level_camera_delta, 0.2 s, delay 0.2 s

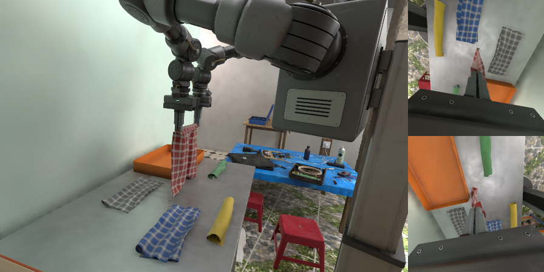R -18 158 1020, 0 100 -1, 96 0 -30, 2. L -83 157 810, 0 100 1, -95 0 30, 2. Base. Camera 452, 2 21 98, 100 -8 0

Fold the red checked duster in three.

R533521493501500500498 L531521489499500500499 B500500500
